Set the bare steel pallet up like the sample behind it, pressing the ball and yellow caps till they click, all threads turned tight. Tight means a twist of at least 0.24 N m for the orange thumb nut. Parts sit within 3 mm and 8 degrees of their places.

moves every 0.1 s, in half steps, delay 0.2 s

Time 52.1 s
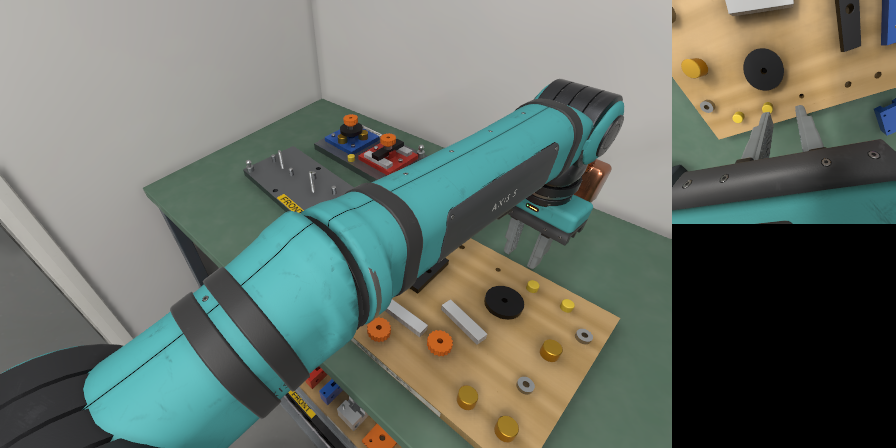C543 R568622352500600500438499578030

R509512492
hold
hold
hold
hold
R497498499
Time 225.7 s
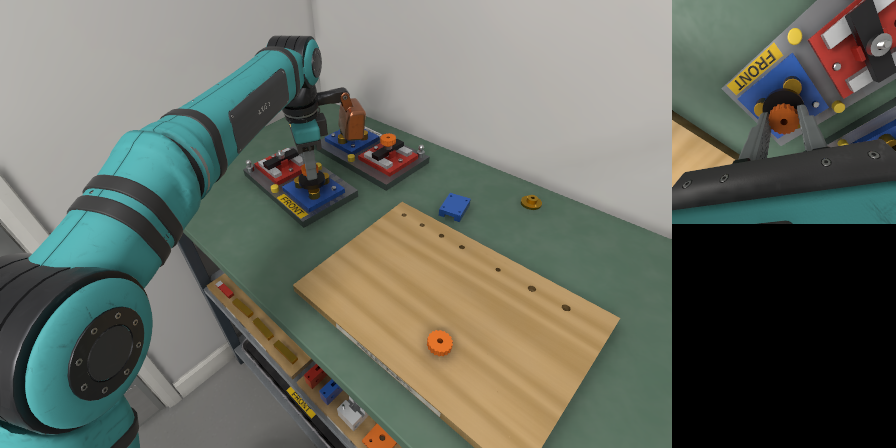C543 R477622423500600500496500600034

R501496497500640500500
R501496497500640500500
R501496497500640500500
R501496497500638500500
R501496497500632500510
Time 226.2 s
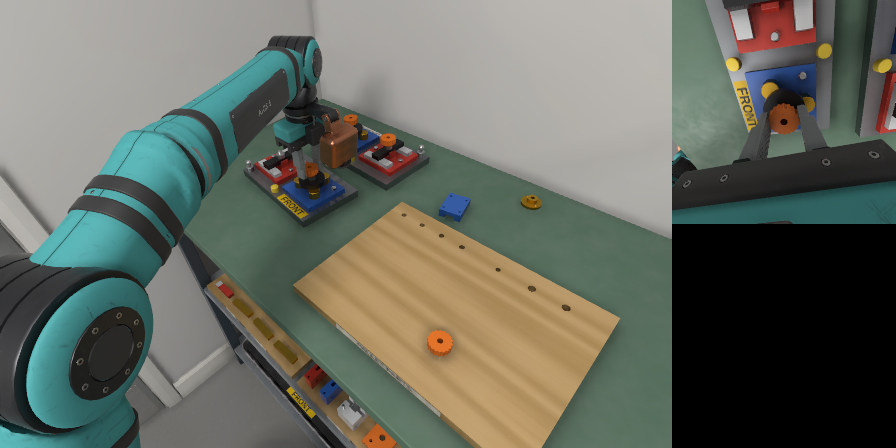C543 R477622423500600500585500553034

R501496497500592500509
R501496497500548500500
hold
hold
hold
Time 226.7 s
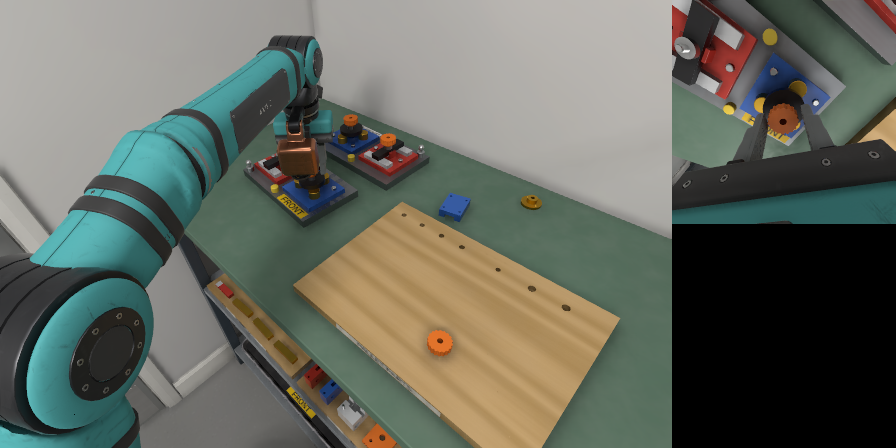C543 R477622423500600500600500495043

R498496497500454500500
R498496497500408500500
R501498497500372500500
R501498497502362499500
R501498497502360499500
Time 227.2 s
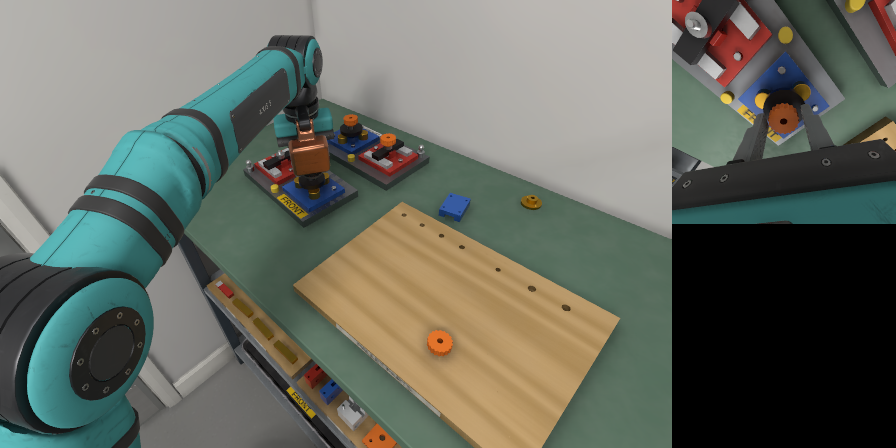C543 R477622423500600500597500526043

R498496497502360499500
R498496497500362500500
R499496498500362500500
R501496497500362500500
R501496497500360500500
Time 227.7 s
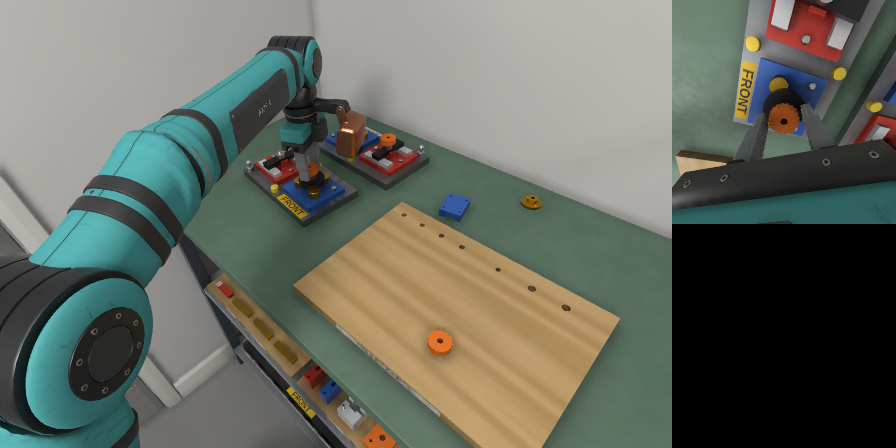C543 R477622423500600500526500597043

R499496496501360502500
R499496496501360502500
R501498497503362501500
R501498497502362499500
R499496498502362499500
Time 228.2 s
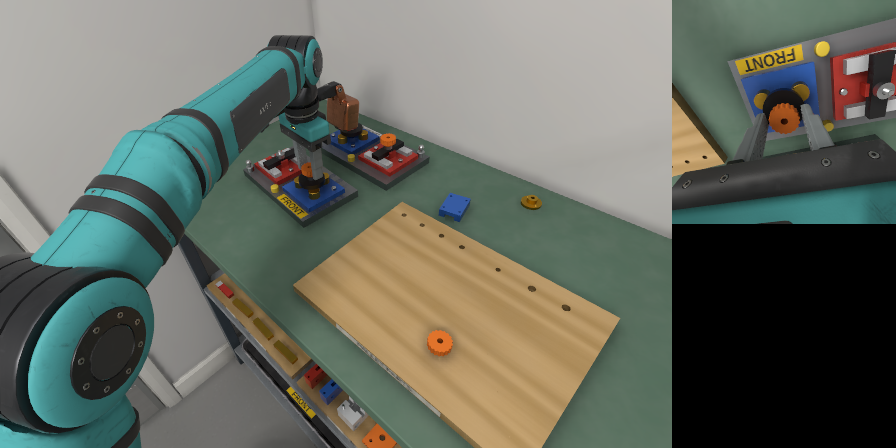C543 R477622423500600499429500571043

R499496498500360500500
R499496498501360502500
R501498497501360502500
R501496497500362500500
R501496497500362500500
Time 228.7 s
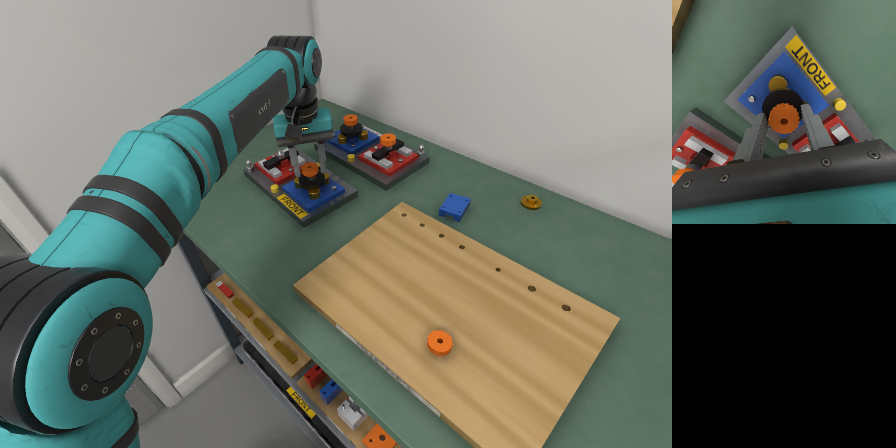C543 R477622423500600500406500465043

R499496498500362500500
R501498497500360500500
R499496496500360500500
R499496496500360500500
R499496498500362500500
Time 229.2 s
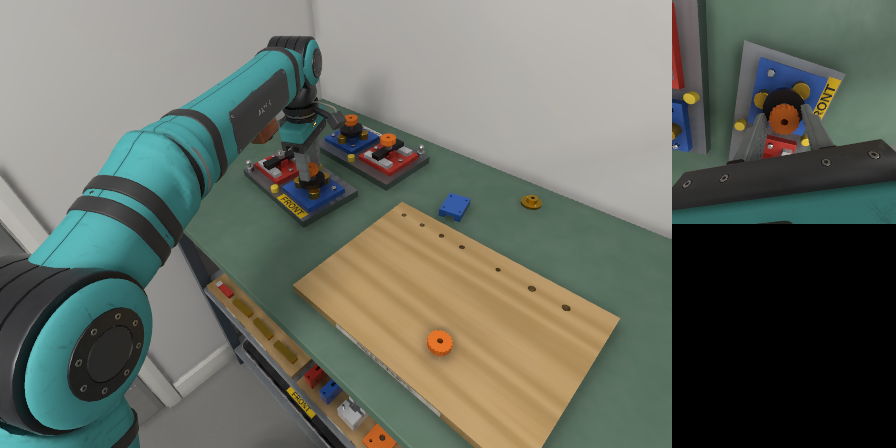C543 R477622423500600500473500404043

R499498498500362500500
R499498498500362500500
R501496497500368500500
R501496497500408500500
R501496497499452498500
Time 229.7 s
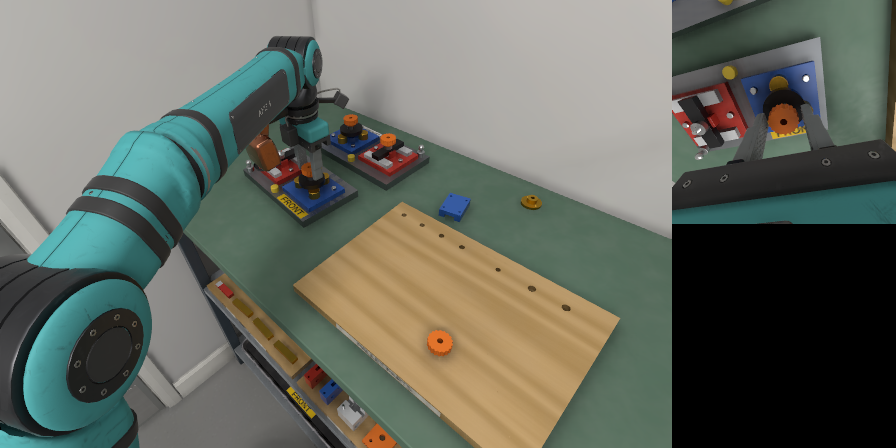C543 R477622423500600501576501435043

hold
R499496498500496500460
R499496498500500500460
R501498497500500500460
R499498496500502500490
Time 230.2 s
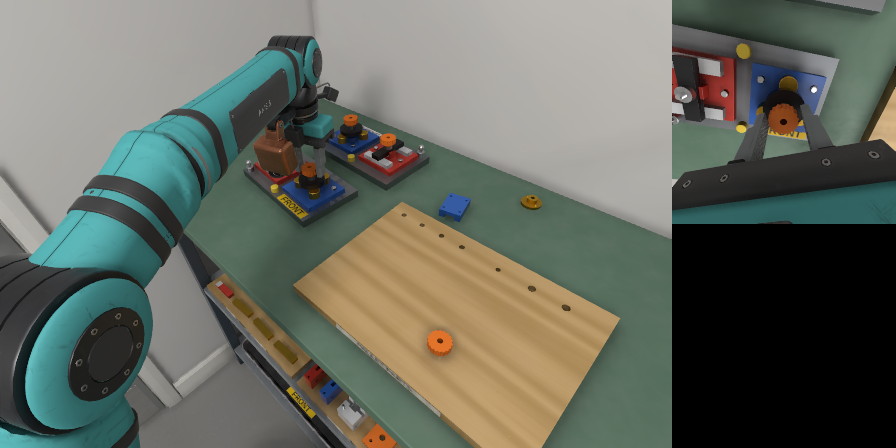C543 R477622423500600500588500453035

R499498496500508500490
R499498496500548500490
R499498496500590500500
R499498496500624500500
R501498497500636500500
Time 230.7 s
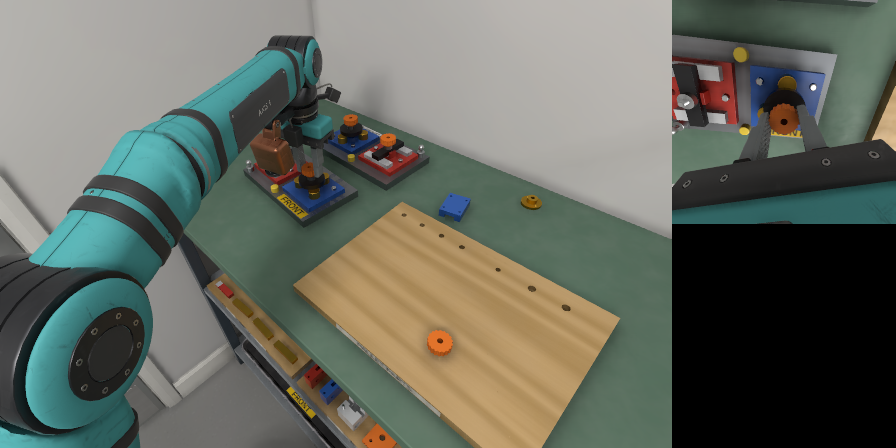C543 R477622423500600500575500434034

R501498497500640500500
R501498497500640500500
R501498497500640500500
R501498497500640500500
R501498497500640500500
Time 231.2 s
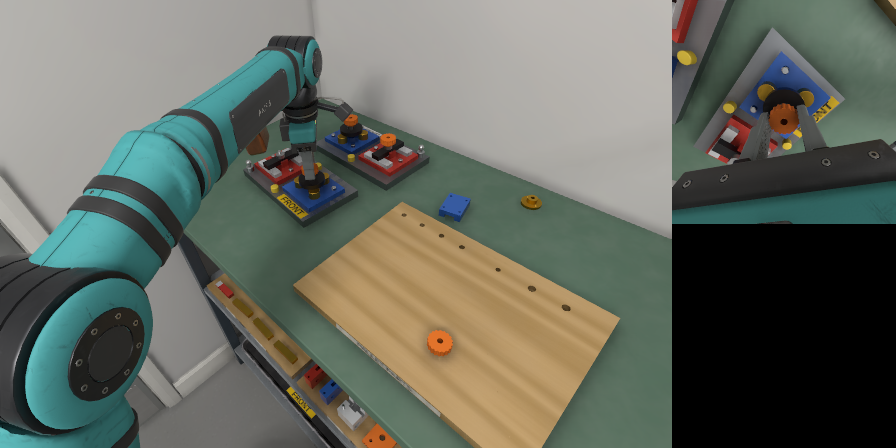C543 R477622423500600500482500402034

R501498497500640500500
R501498497500640500500
R501498497500638500500
R501498497500638500500
R501498497500638500500
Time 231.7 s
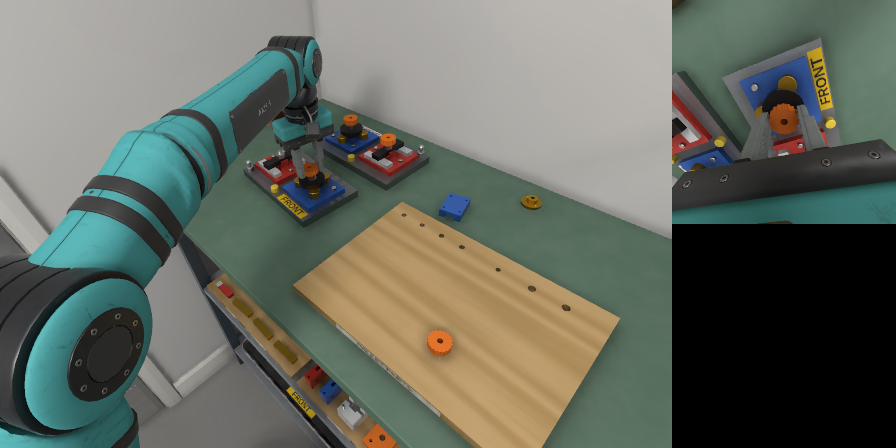C543 R477622423500600500410500457034

R501498497500640500500
R501498497500640500500
R501498497500640500500
R501498497500640500500
R501498497500640500500
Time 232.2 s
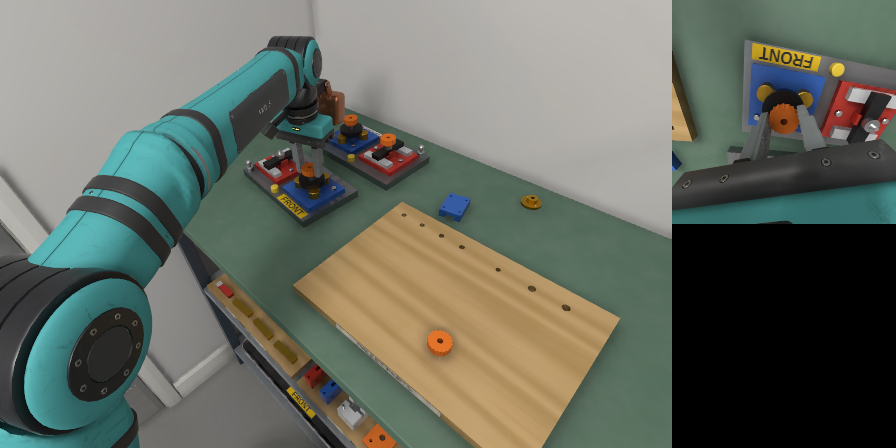C543 R477622423500600500423500564034

R501498497500638500500
R501498497500638500500
R501498497500638500500
R501498497500640500500
R501498497500640500500
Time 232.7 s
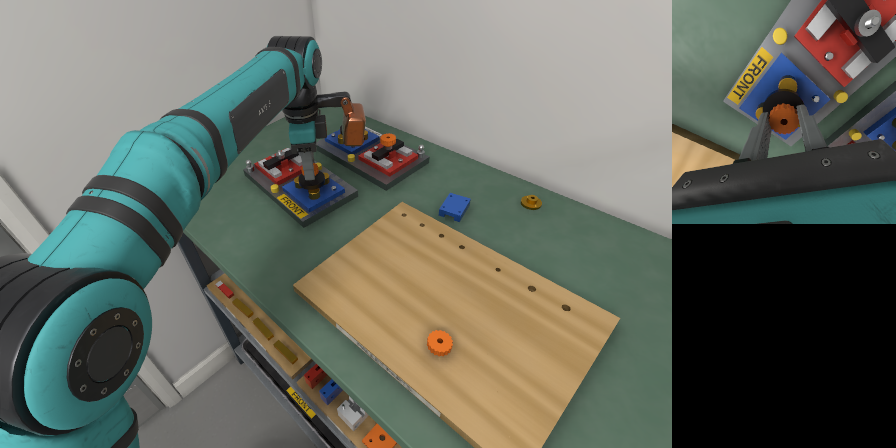C543 R477622423500600500506500600034

R502498496500640500500
R502498496500640500500
R502498496500640500500
R501498497498632501510
R501498497498592501500
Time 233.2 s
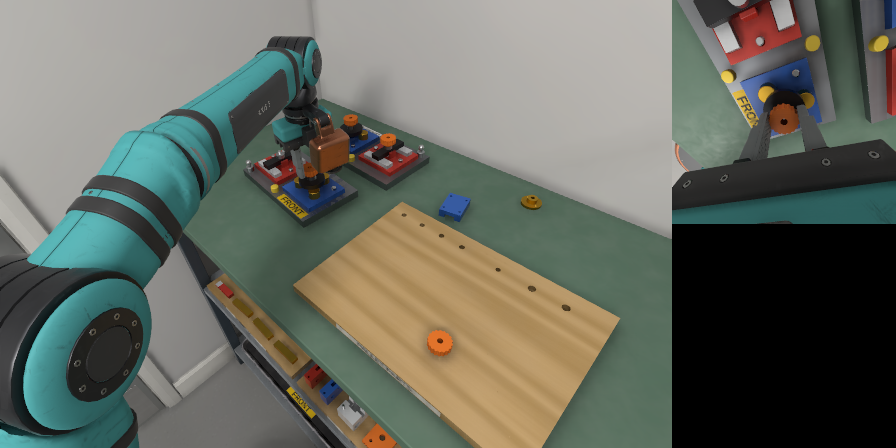C543 R477622423500600500590500544034

R501498497500548500500
hold
hold
hold
hold
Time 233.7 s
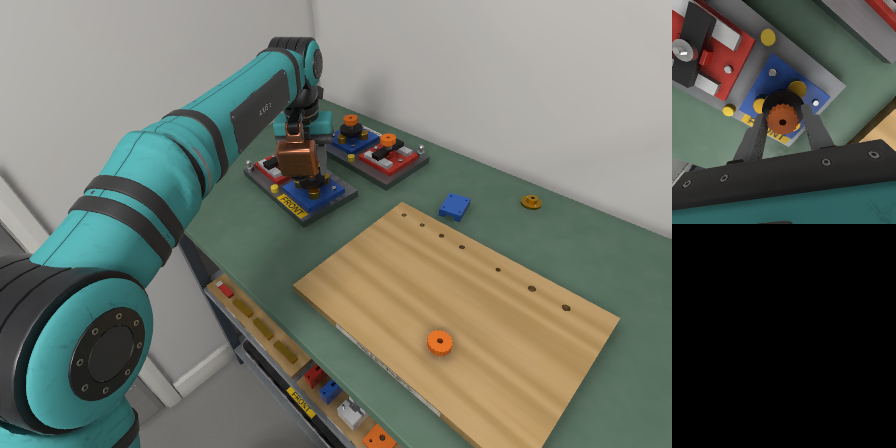C543 R477622423500600500600500494044

R498496497500452500500
R498496497500406500500
R498496497500372500500
R501496497500364500500
R501496497500362500500
R501496497500360500500
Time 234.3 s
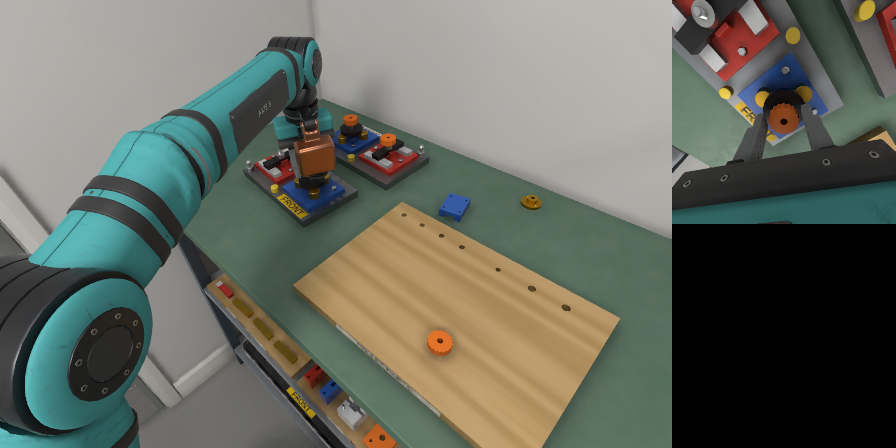C543 R477622423500600500589500545044

R499496498500360500500
R499496498500360500500
R499498496500362500500
R499498496501362502500
R499496496503362501500
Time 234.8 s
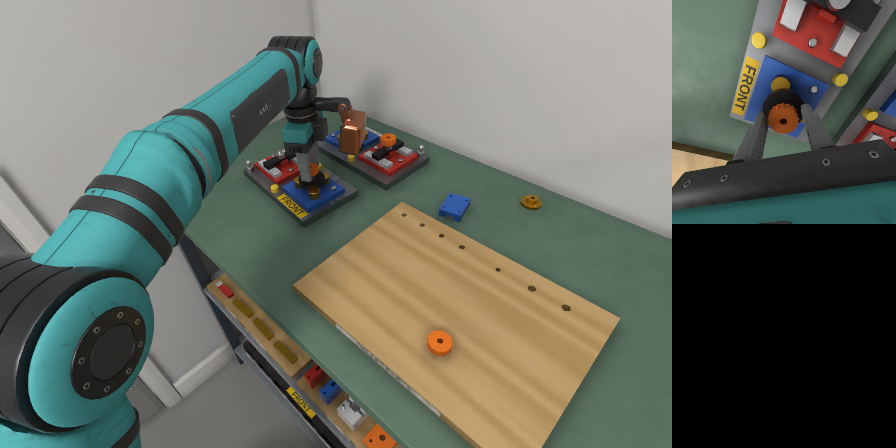C543 R477622423500600499516501599044

R501496497503360501500
R501496497502360499500
R499496498500360500500
R499496498500362500500
R499496498501362502500
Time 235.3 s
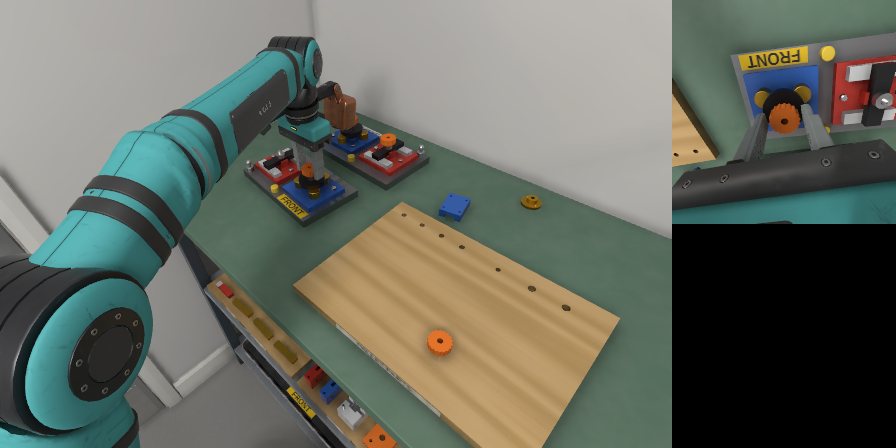C543 R477622423500600500422500563044

R501498497501362502500
R501498497500360500500
R501498497500360500500
R499496496500360500500
R499496496500362500500
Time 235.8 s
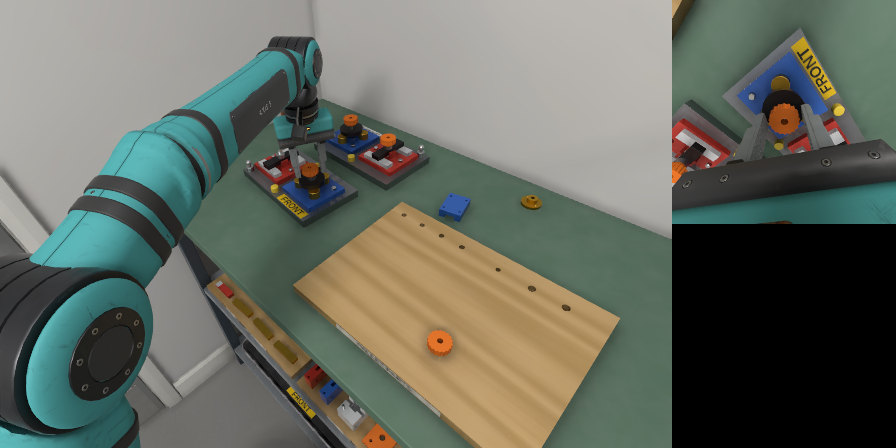C543 R477622423500600500411500455044

R501496497500362500500
R499496498500362500500
R499496498498360501500
R499496498498360501500
R501498497500360500500
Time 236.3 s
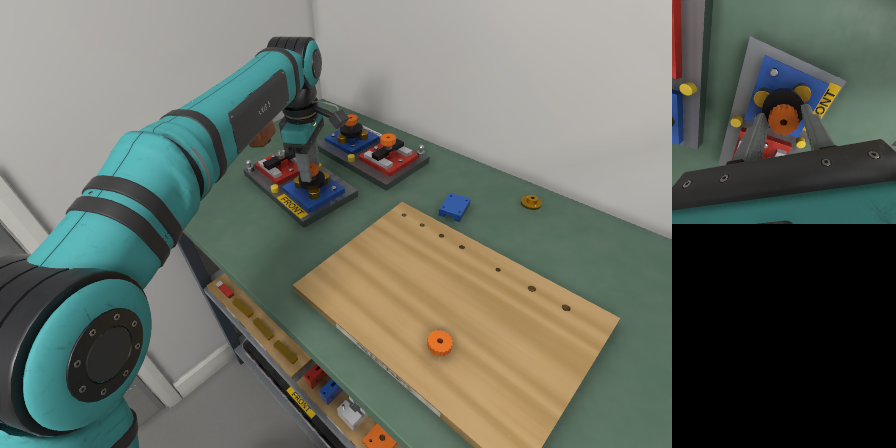C543 R477622423501600500483500401044

R501498497500362500500
R501496497500370500500
R499496498500408500500
R499498498500452500500
hold
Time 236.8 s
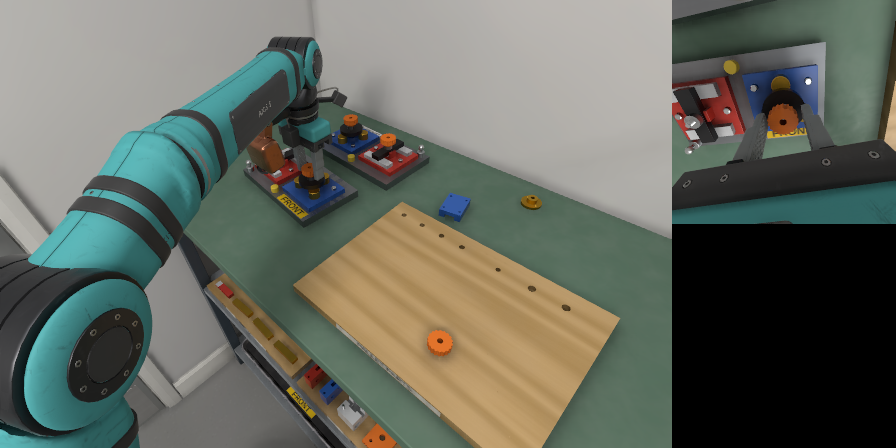C543 R477622423500600500576500435044

R499496496500498500460
R501496497500500500460
R501496497500500500464
hold
R501496497500508500500
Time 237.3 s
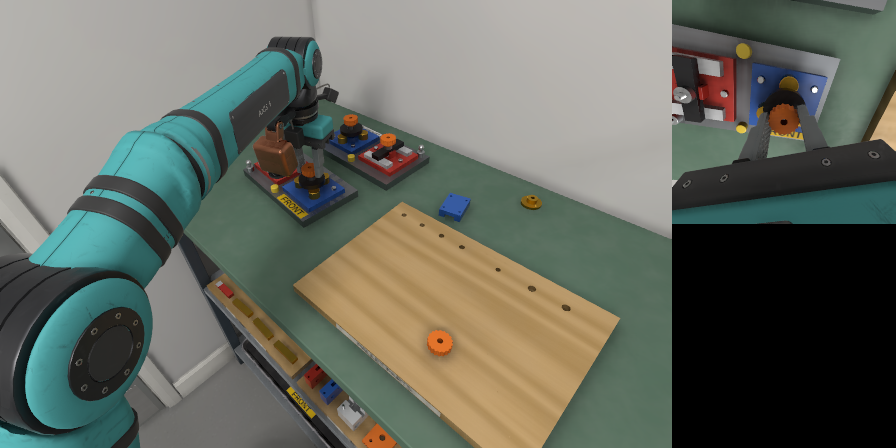C543 R477622423500600500588500453035

R501496497500544500500
R501496497500588500500
R501496497500618500500
R501496497500630500500
R501496497500634500500
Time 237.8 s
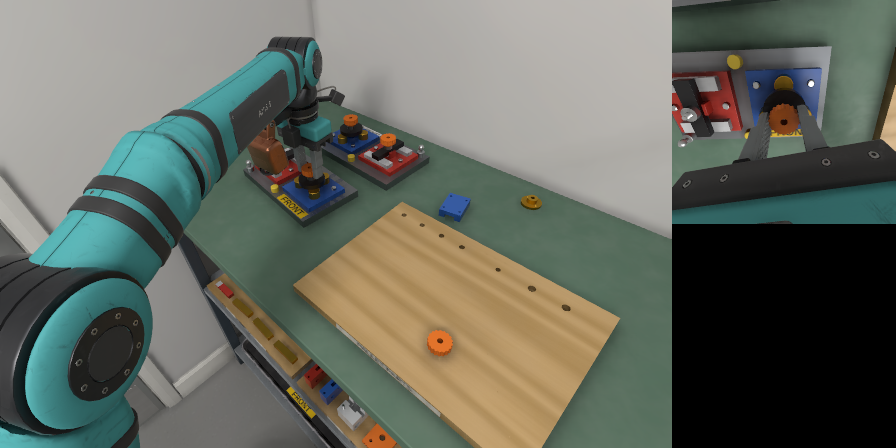C543 R477622423500600500563500422035

R501496497500634500500
R501496497500634500500
R501496497500634500500
R501496497500634500500
R501496497500634500500
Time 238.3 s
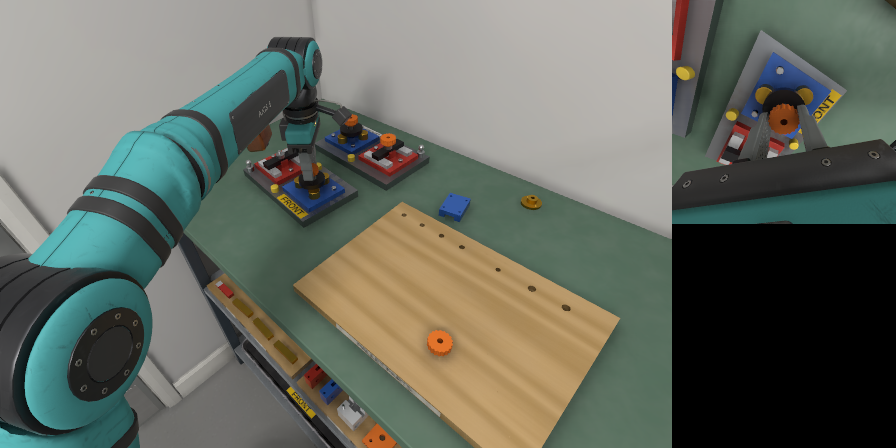C543 R477622423500600500469500405035

R501496497500634500500
R501496497500634500500
R501496497500634500500
R501496497500634500500
R501496497500636500500
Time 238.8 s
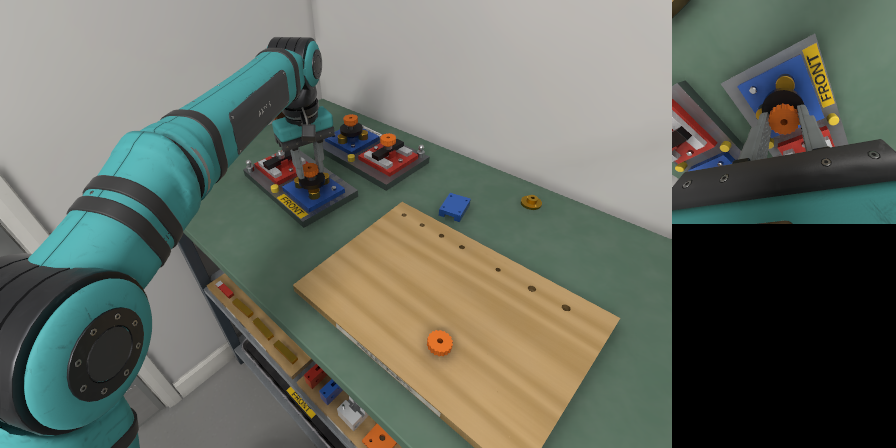C543 R477622423500600500406500465035

R501496497500636500500
R501496497500634500500
R501496497500634500500
R501496497500634500500
R501496497500636500500
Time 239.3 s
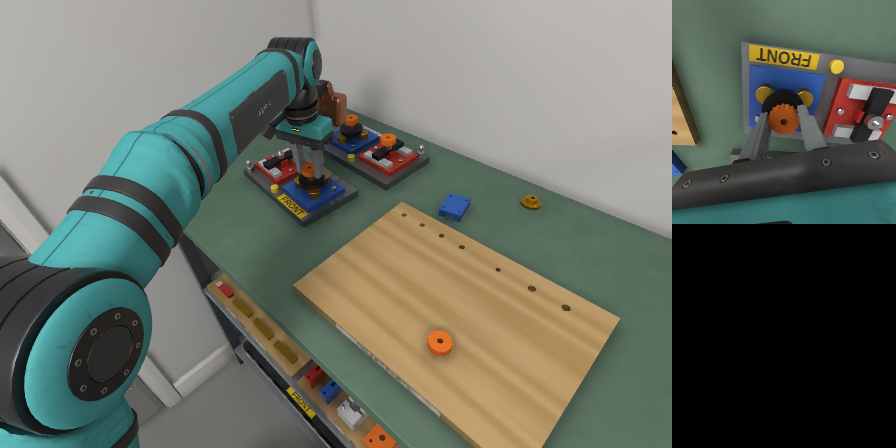C543 R477622423500600500420500560035

R501496497500636500500
R501496497500628500500
R501496497500592500500
hold
hold
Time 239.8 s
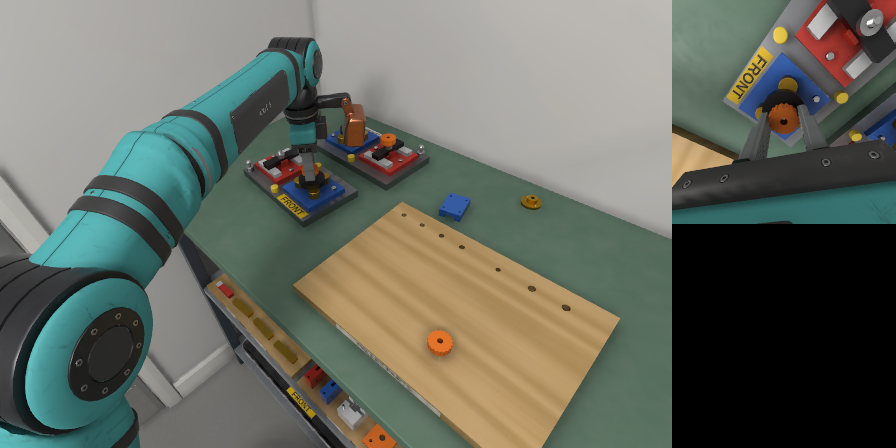C543 R477622423500600500510500600035

hold
R501496497500504500500
hold
R501496497500504500510
R501496497500504500509
hold
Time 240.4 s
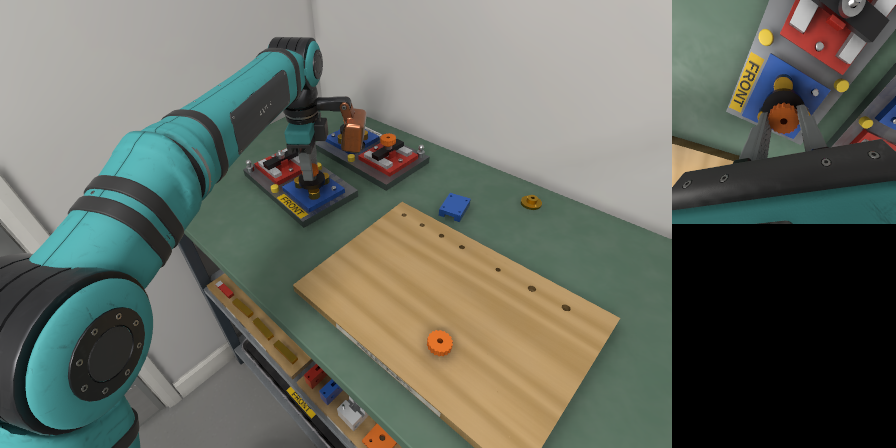C543 R477622423500600500516500599037

hold
R498498497500500500500
hold
hold
hold
R501480497
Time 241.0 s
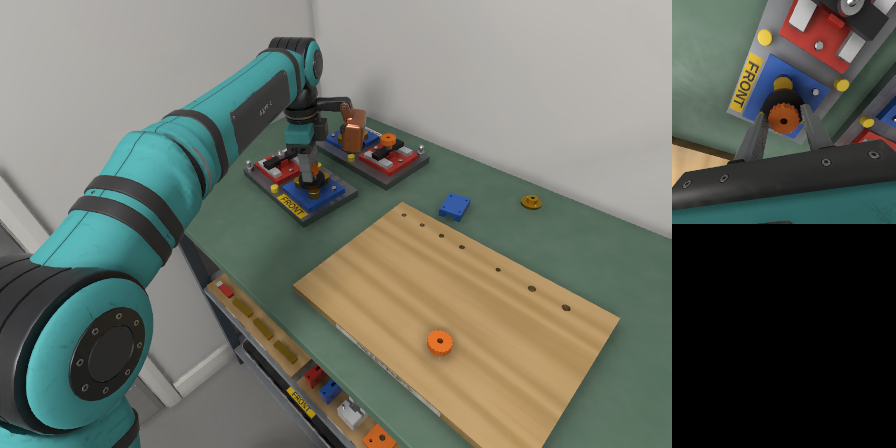C543 R477623423500600500517500599043

R501460494
R505432487500492500500
R513414472500482500505
R526408449500470500500
R538416424500462500500
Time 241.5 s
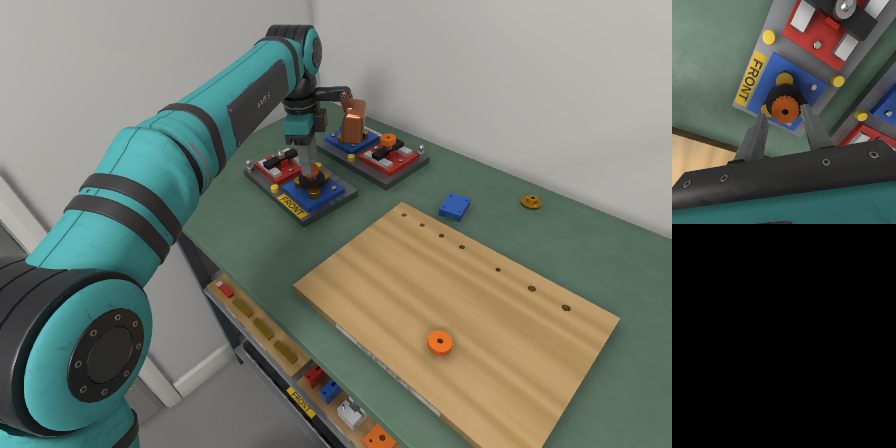C543 R478615422500600500514500599043

R549434401500456500500
R555452388500456500500
R559470383500456500500
R560482382500456500500
R559490380500456500500
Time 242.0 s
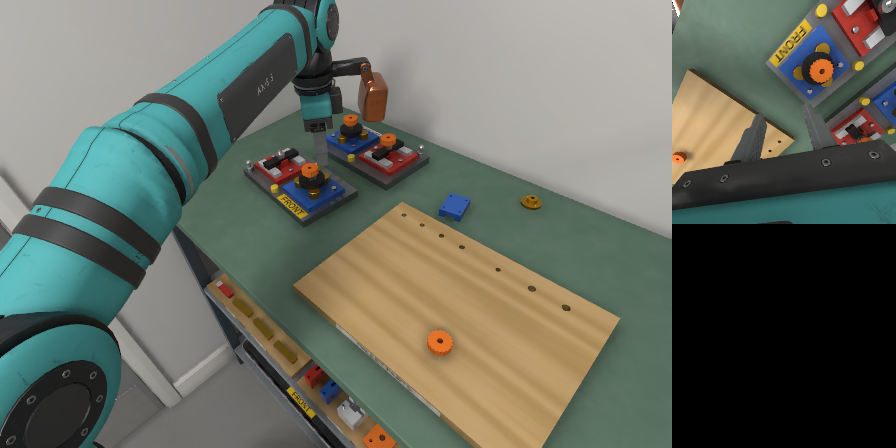C543 R487601404500600500485500599048

R559498380500456500500
R559504380499456498500
R559510380499456498500
R560516382499456498500
R560520382500456500500
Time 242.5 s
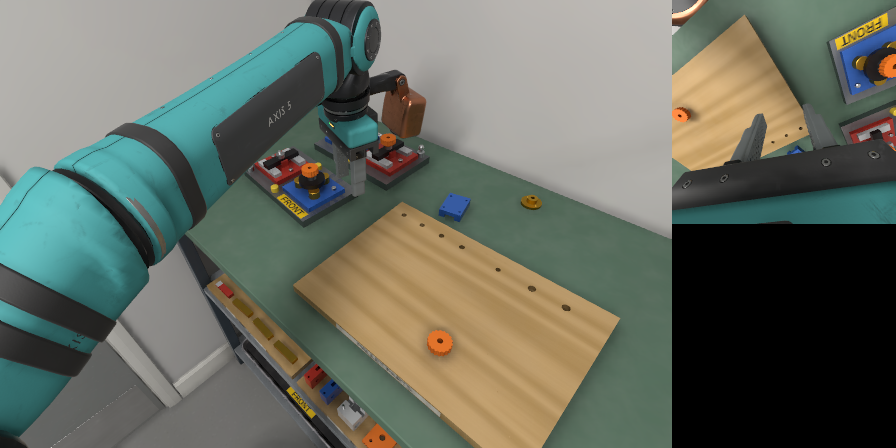C543 R501601376500600500451500587048

R560524382500456500500
R559528383502456499500
R557532384502456499500
R555538385499456498500
R557546389499456498500
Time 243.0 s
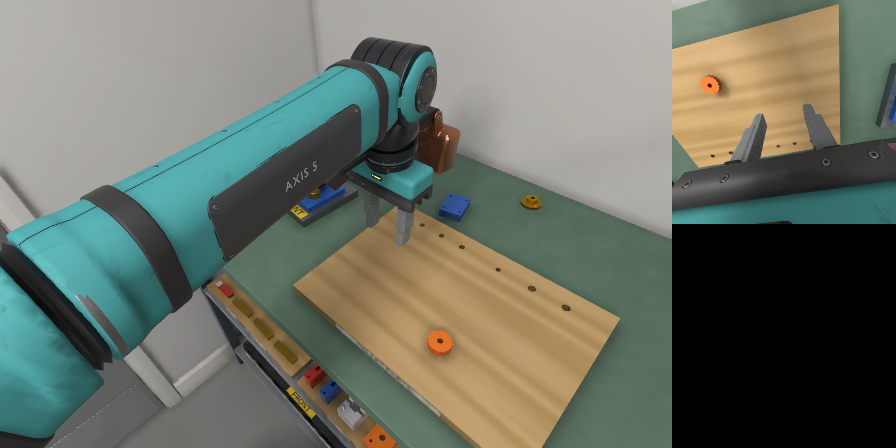C543 R514607352499600501425499566048

R555552393499456498500
R551558400499456498500
R543562413499456498500
R530560437500462500500
R517552462500468500500
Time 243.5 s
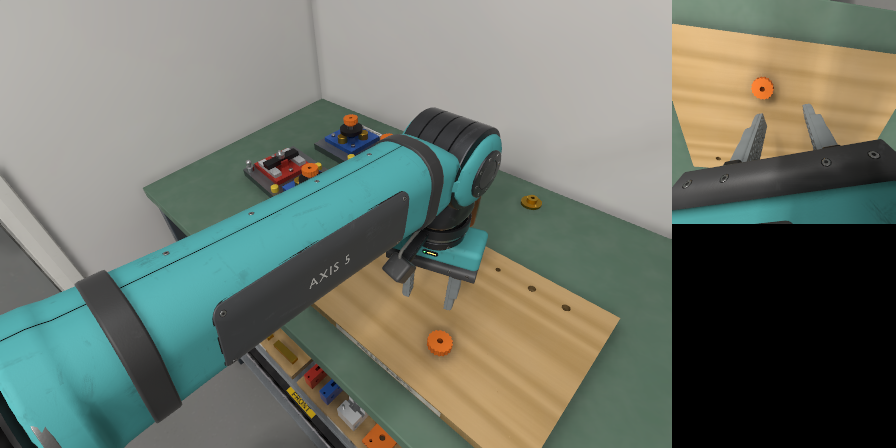C543 R525617331500600500409500541048

R507534481
hold
hold
hold
hold
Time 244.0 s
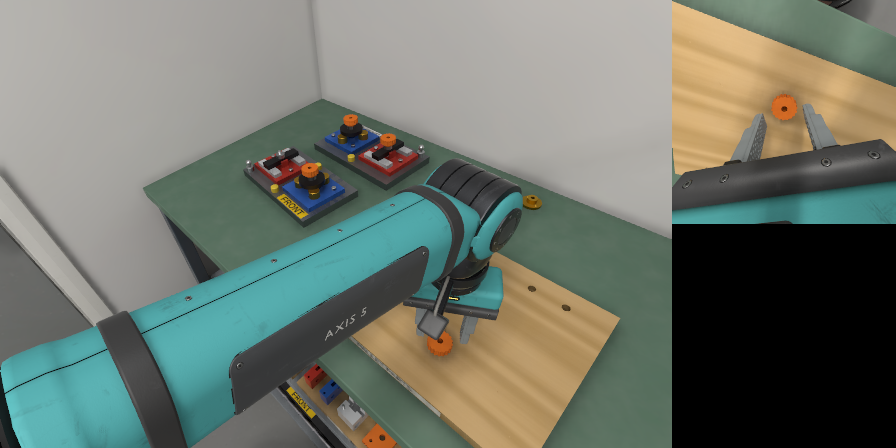C543 R528626325500600500403500524048

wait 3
R498498501
hold
hold
R499498498
hold
hold
R498512497
R498528497
R498536497
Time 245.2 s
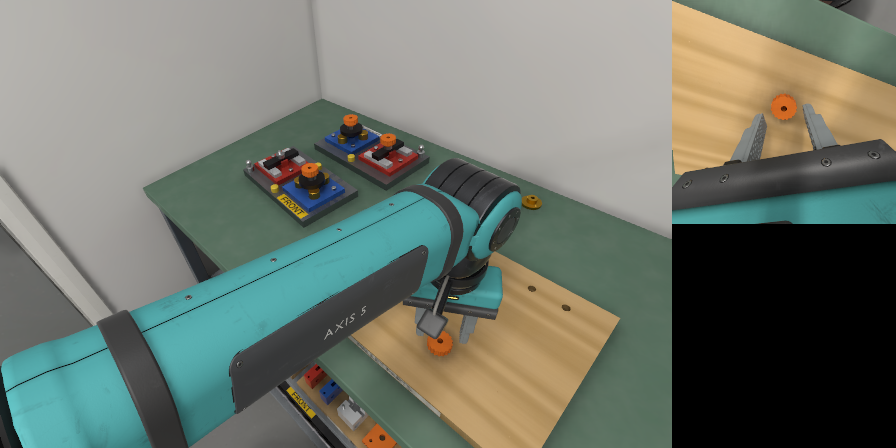C543 R528626325500600500403500525048

R499534498
R499524498
R499516498
R499508498
hold
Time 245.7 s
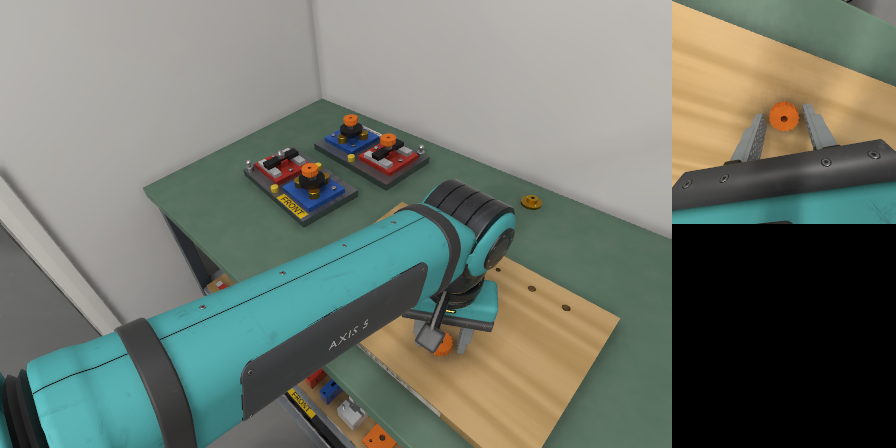C543 R528633325500600500403500525048

hold
R499498498500498500460
R499498498500498500460
R499498498500500500460
R499498498500500500490
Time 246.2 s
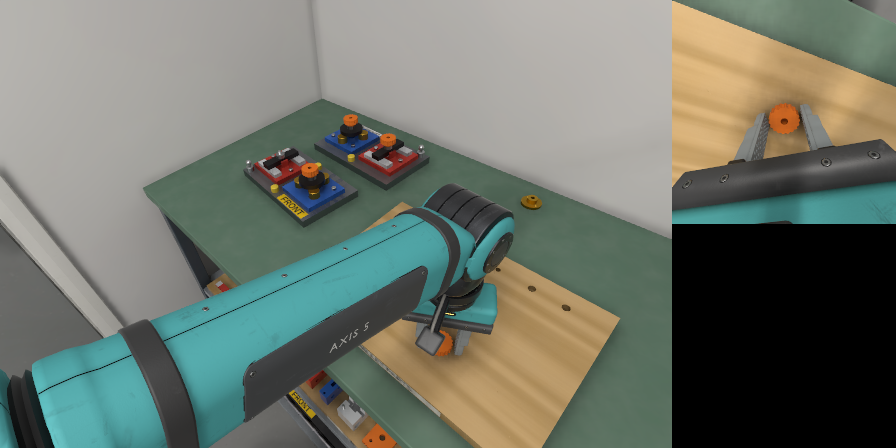C543 R528634325500600500403500524034

R499498498500500500490
R499498498500500500490
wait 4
R499490498
R497480499500498500500
R493470507502490499500
R486466519502480499500
R477464535500468500500
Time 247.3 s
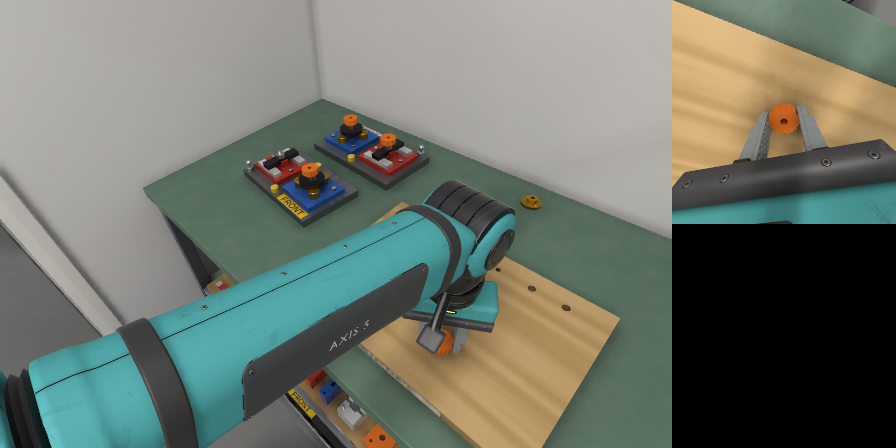C543 R528632325500600500403500523034

R472466548500460500500
R465468560500456500500
R462472565500454500500
R458472567500454500500
R457476568501452502500
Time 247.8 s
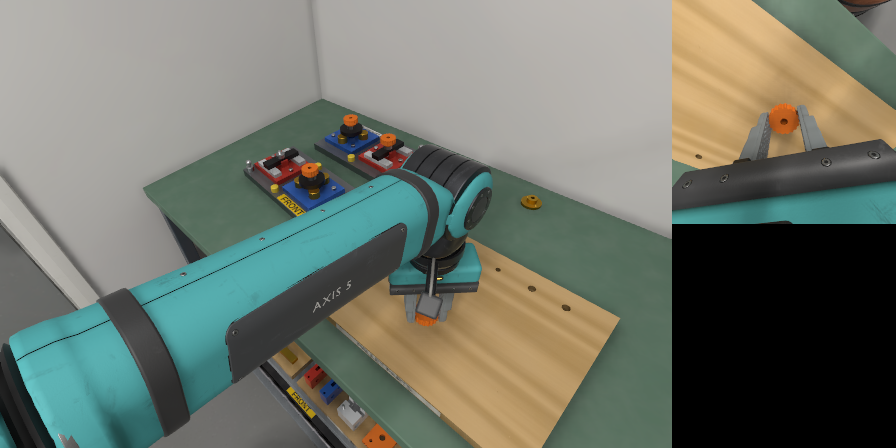C543 R523625334500600500400500498034

R458478570501454502500
R458480570501454502500
R458482570500454500500
R458482570500452500500
R458484570501452502500
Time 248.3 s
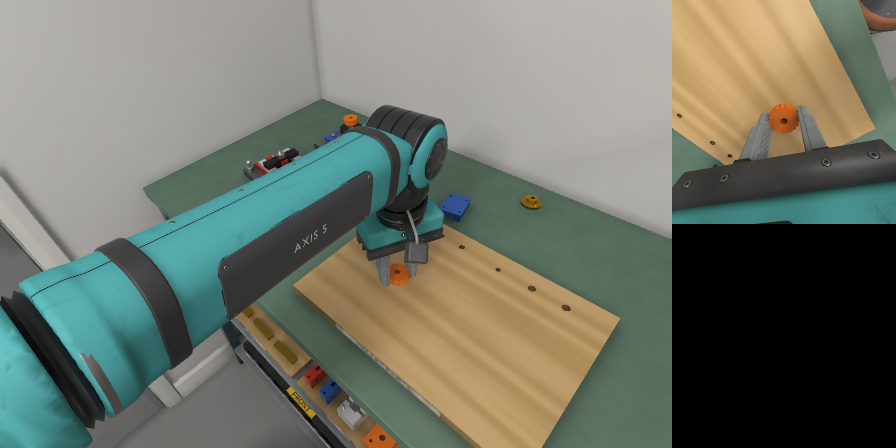C543 R513620351500600500408500460034

R458486570501452502500
R458486570501454502500
R458484570502454499500
R458486570500454500500
R458488570501454502500
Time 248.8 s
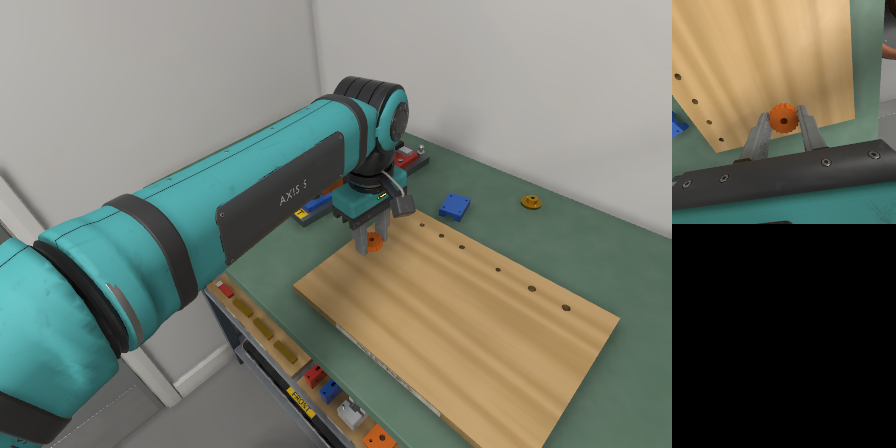C543 R504617366500600500428500430034

R458488570501454502500
R458488570501452502500
R458488570500452500500
R458490570500452500500
R458492570501454502500
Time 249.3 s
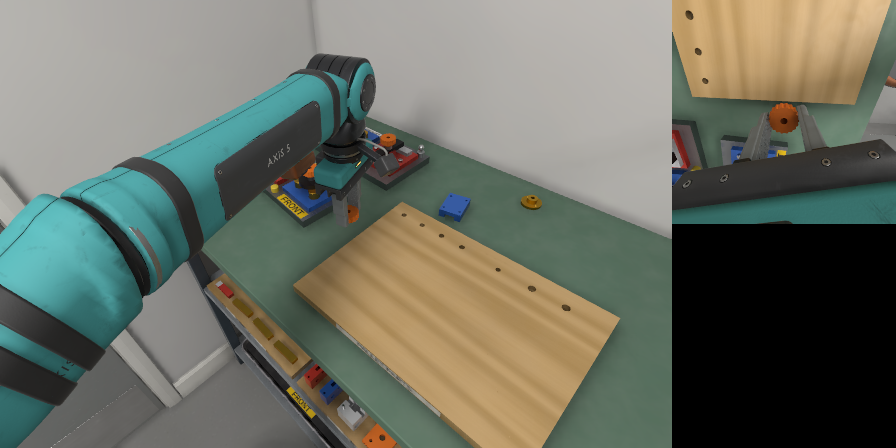C543 R495615382500600500457500410034

R458492570503454501500
R458492570503454501500
R458490570502454499500
R458492570500452500500
R458492570500452500500
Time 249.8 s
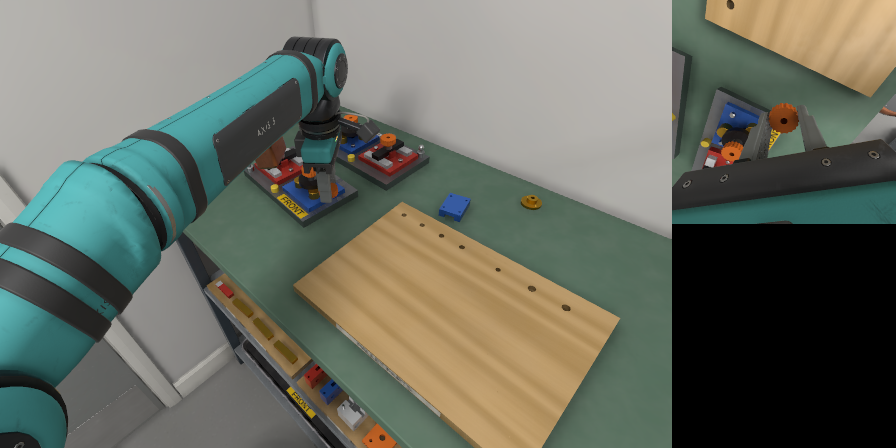C543 R487614396500600500487500401034

R458494570500452500500
R458494570501454502500
R458496570501454502500
R458496570501454502500
R458498570500454500500
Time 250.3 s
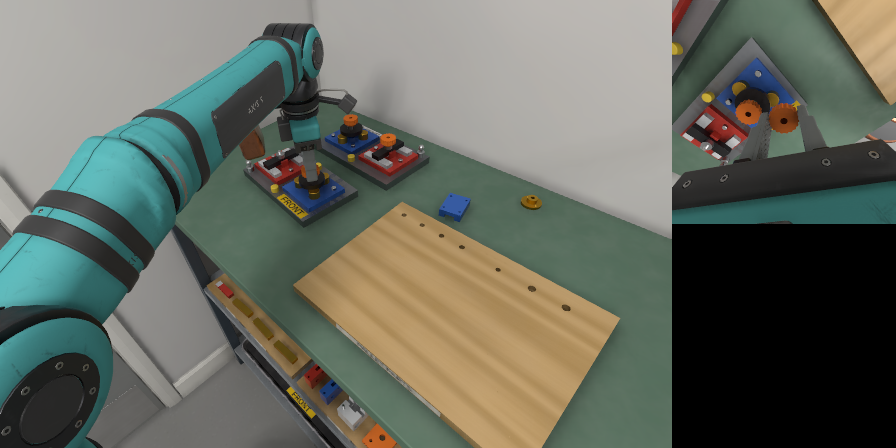C543 R477613413500600500526500404034

R458498570500454500500
R458500570500452500500
R458502570500452500500
R458502570502452499500
R458506570503454501500
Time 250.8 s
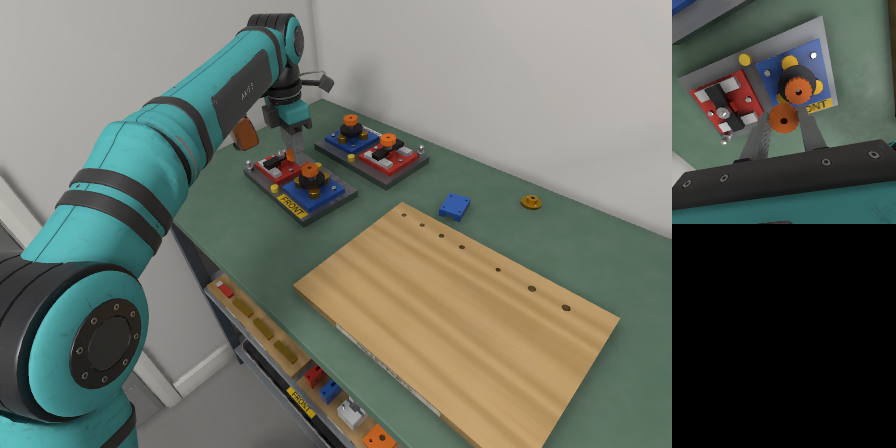C543 R469614427500600499555500417034

R459508569501454502500
R462510565501454502500
R465516555500452500500
R471518543502454499500
R481518530502460499500
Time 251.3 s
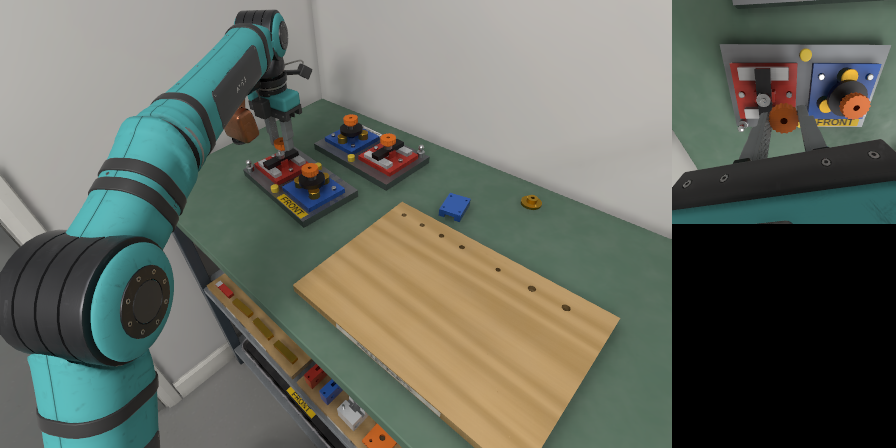C543 R459616443500600500583500444034

R488516518500468500500
R494512506500480500500
hold
hold
hold
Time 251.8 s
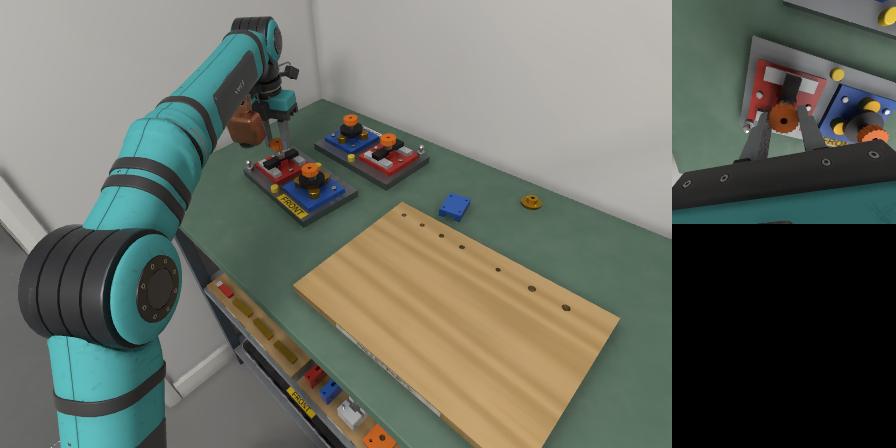C543 R457620448500600500593500463034

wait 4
R502496496
hold
hold
hold
R498496497
